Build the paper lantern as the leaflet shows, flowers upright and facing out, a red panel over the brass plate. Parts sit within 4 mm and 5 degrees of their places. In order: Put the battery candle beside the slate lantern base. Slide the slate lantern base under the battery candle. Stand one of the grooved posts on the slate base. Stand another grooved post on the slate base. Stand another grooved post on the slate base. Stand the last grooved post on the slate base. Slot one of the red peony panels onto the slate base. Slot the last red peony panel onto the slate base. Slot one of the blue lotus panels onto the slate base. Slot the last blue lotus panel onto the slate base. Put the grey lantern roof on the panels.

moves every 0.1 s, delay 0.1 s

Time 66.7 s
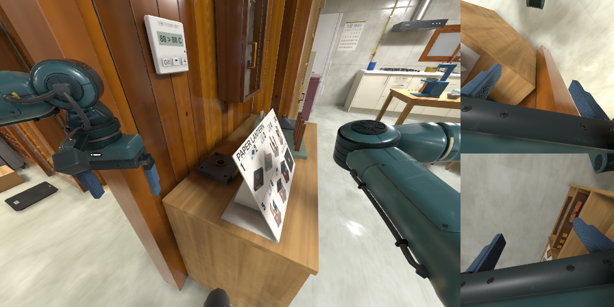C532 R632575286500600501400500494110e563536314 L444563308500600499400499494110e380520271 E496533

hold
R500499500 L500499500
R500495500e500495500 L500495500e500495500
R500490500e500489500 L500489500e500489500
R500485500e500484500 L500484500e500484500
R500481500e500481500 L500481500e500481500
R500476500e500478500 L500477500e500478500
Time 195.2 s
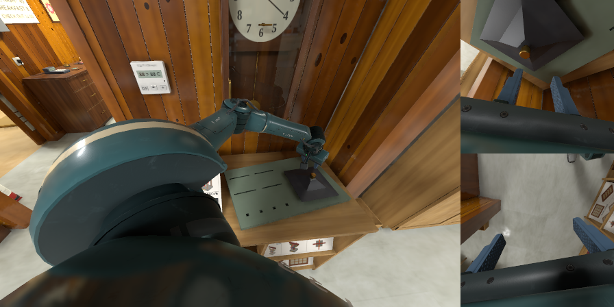C541 R612571138501600500449500586110e605532212 L597628375537588529438500579046e507554350 E559541

L523532499502504498500
L510528500501502499500
L502518501
L499508501
hold
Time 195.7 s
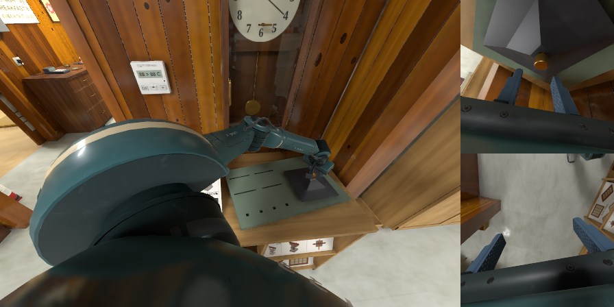C541 R612571138501600500449500586110e605532212 L604639374539587528441500581046e515561343 E559541

hold
hold
hold
L500509502
L500517503
L500520501
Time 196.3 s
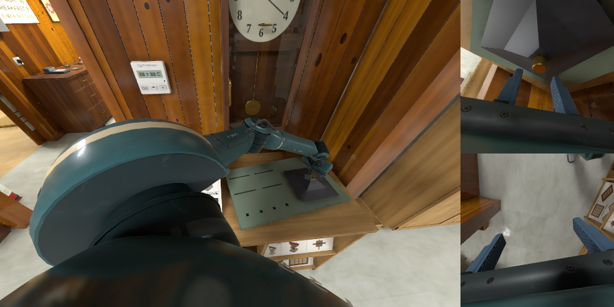C541 R612571138501600500449500586110e605532212 L604642375539587529441500581046e515562342 E559541

L500518500
L500513500
L500509500
hold
hold
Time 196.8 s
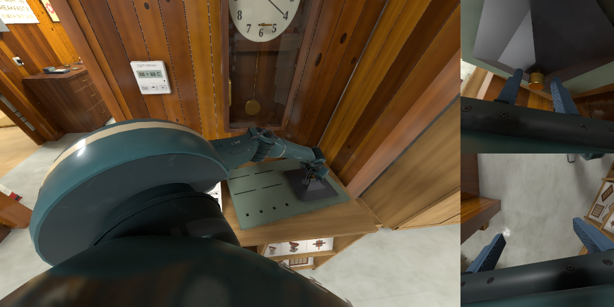C541 R612571138501600500449500586110e605532212 L604649376539587529441500581046e518568338 E559541

hold
L500500500500500500460
L500500500500500500460
L500500500500500500460
L500500500500500500462
hold
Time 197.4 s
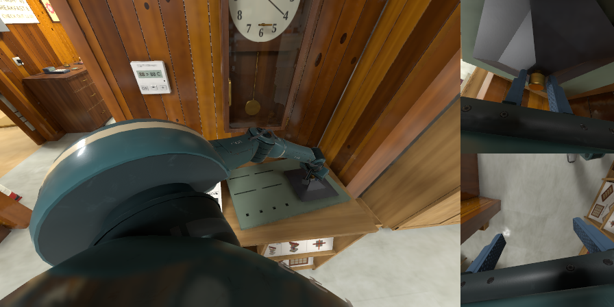C541 R612571138501600500449500586110e605532212 L604649375539587529441500581029e518568338 E559541

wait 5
L499501500
hold
hold
L500491500
L500479500
L501461501
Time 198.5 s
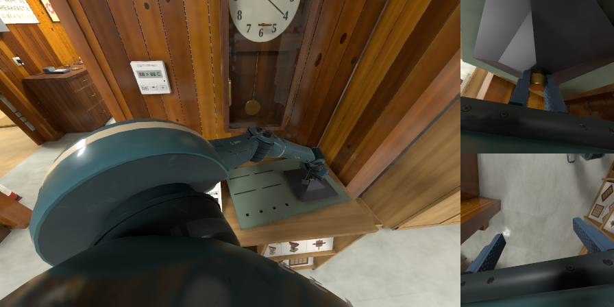C541 R612571138501600500449500586110e605532212 L603648375539587529441500581023e518567339 E559541

L500450499
L500443500
L500441500
L501439500500500499500
L500439499
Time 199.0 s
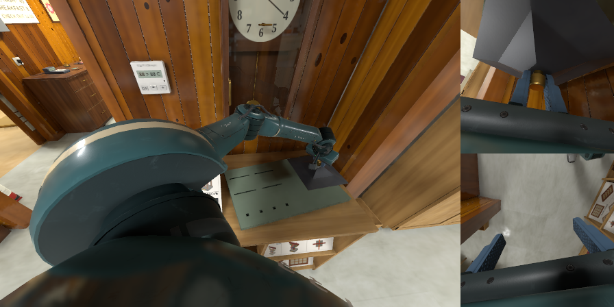C541 R612571138501600500449500586110e605532212 L603620375539587529441500581023e509550349 E559541

L497439499
L491438498
L479441497500499500500
L467448495
L455460493
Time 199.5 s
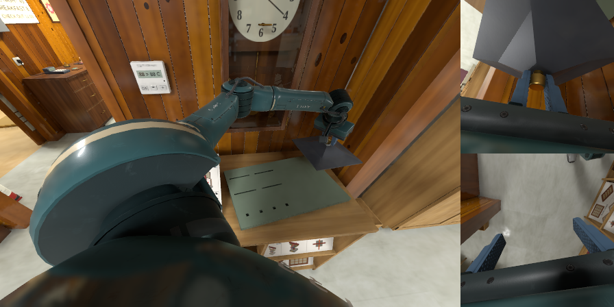C541 R612571138501600500449500586110e605532212 L597589374539587530440500580023e498536355 E559541

L446472492500499500500e447487511
L441484491e441493508
L438491491499499500500e441498503
L437494491499499500500
L437496490500499500500
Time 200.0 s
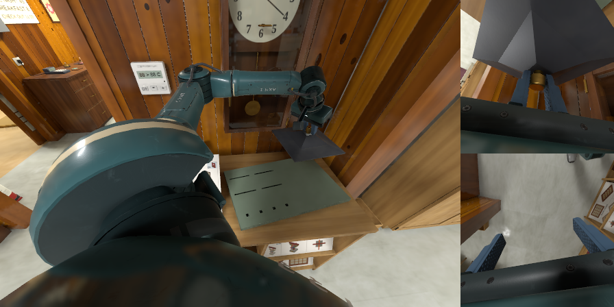C541 R612571138501600500449500586110e605532212 L570578371539587530439500579023e474533358 E559541

L437495490500499500500
L437496491
L438495491500499501500
L437495490500498501500
L437495491500498500500
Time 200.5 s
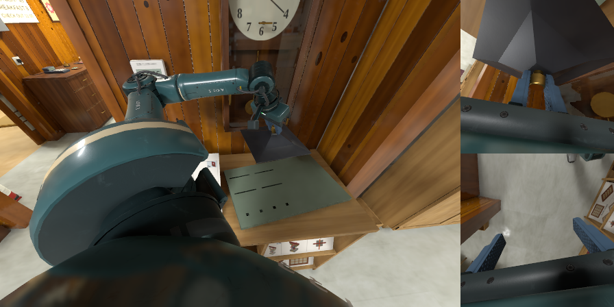C541 R612570138501600500449500586110e605532212 L537574366538587531438500578023e441537351 E559541

L436496492500497500500
L436497496500495500500
L436498499500492500500
L436499504499489501500e463516447
L435500509499485501500e471516448
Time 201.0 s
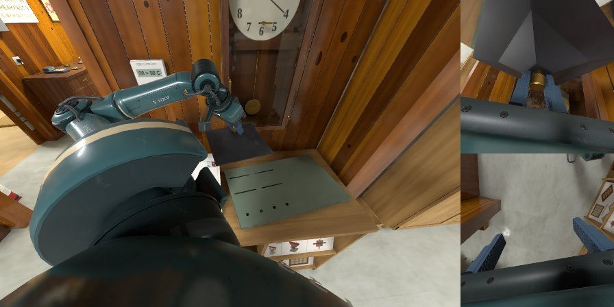C541 R612570138501600500449500586110e605532212 L503572363536587534432500573023e412545327 E559541

L436502516500479500500e479513453
L437503523500474500500e485508463
L441504530500469500500e491502477
L445506536500465500500e497497492
L452508539500463501500e501493506
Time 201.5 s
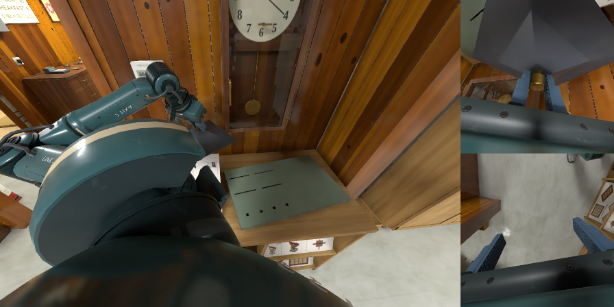C541 R612571138501600500449500586110e605532212 L470574373520587545408500539023e402552306 E559541

L459510540500463501500e505492517
L465513541500462500500e508492524
L470519540500463500500e512492530
L478530532501470500500e511497524
L484540523501478501500e509501517
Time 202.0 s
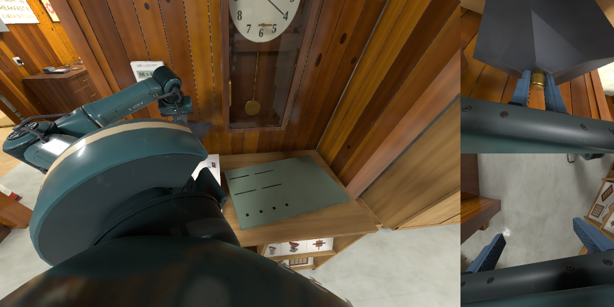C541 R612571138501600500449500586110e605532212 L447583395483587546406499467023e406548317 E559541

L491544514501488500500e506501510
L496544507500494500500e504500507
L500535502e502500504
L501524500e502502503
L501512500
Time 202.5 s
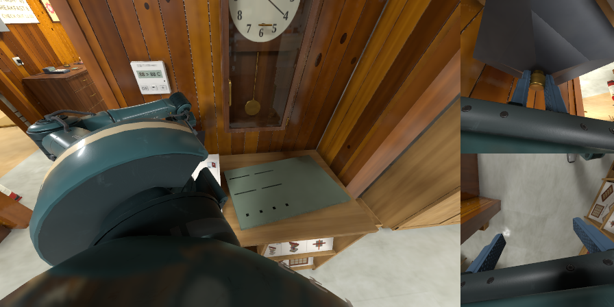C541 R612571138501600500449500586110e605532212 L443604401475587543413499451023e408548320 E559541

hold
hold
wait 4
L501498500
hold
L500499499
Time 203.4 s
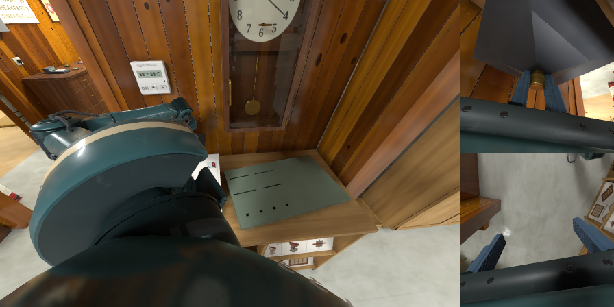C541 R612571138501600500449500586110e605532212 L444606401476587543413499451023e409549321 E559541

hold
hold
L500502499
L500505498
L500507498
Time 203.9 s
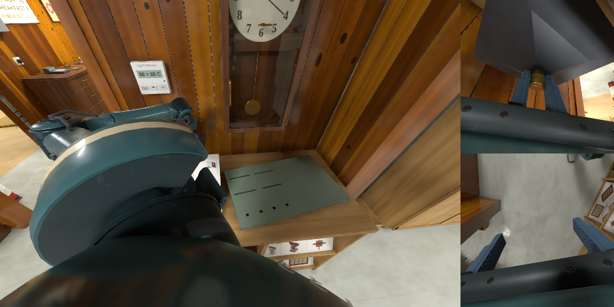C541 R612571138501600500449500586110e605532212 L444607400476587543413499451023e408549320 E559541

L501507499
L501507500
L500507501499500500500
L500504500
L500502499
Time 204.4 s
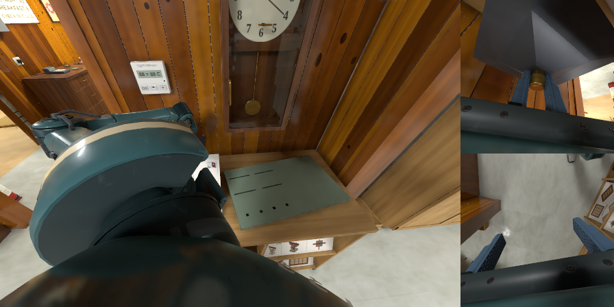C541 R612571138501600500449500586110e605532212 L444611400476587542413499451023e409548321 E559541

hold
hold
L500503500500500500537
hold
hold
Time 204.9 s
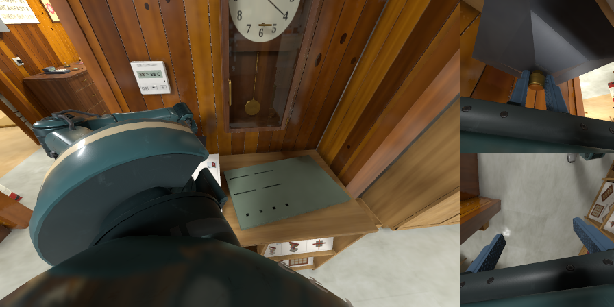C541 R612571138501600500449500586110e605532212 L444611401475587543413499451034e409548322 E559541

hold
hold
hold
L500500500
hold
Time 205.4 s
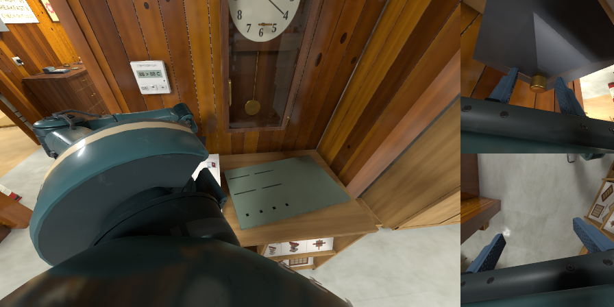C541 R612571138501600500449500586110e605532212 L444612400475587542413499451060e409548321 E559541

L500495498500500500520
L502487497e498503496
L505476494
L509465490500499500500
L518463483499495500531e502497504
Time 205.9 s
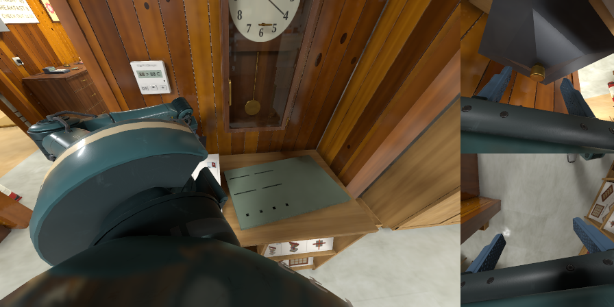C541 R612571138501600500449500586110e605532212 L446602398475587542413499451080e408548320 E559541

L532471476499490500500e509499515
L544480473500486500500e516496526
L549488471500484500500e524493534
L550491470500483499500e530493537
L550491470499483499500e534490538
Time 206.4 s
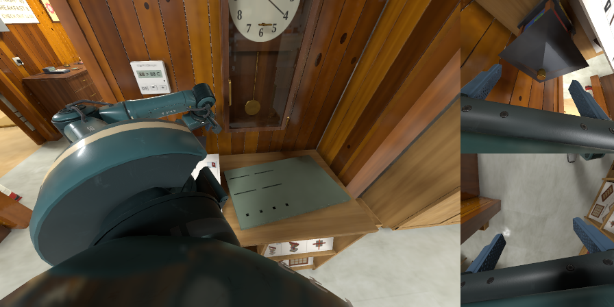C541 R612571138501600500449500586110e605532212 L468591383467587535427500431110e417546333 E559541

L547491471499484499500e538489536
L543493474500485500500
L534495480500488500500
L523496486499492500500
L513498491499496499500
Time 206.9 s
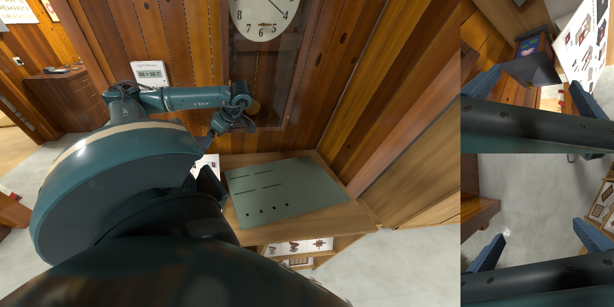C541 R612571138501600500449500586110e605532212 L487587371459587526446500416110e435540348 E559541

L506499496500498499500
hold
hold
hold
hold
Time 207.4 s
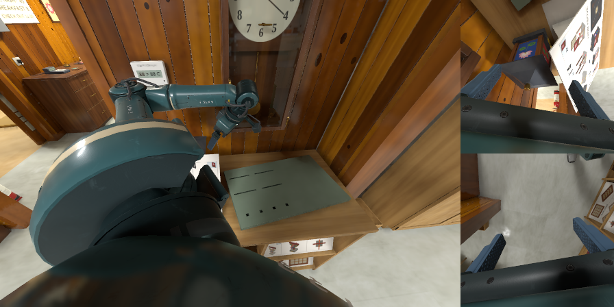C541 R612571138501600500449500586110e605532212 L489587370459588525447500415110e436540349 E559541

hold
hold
hold
hold
hold
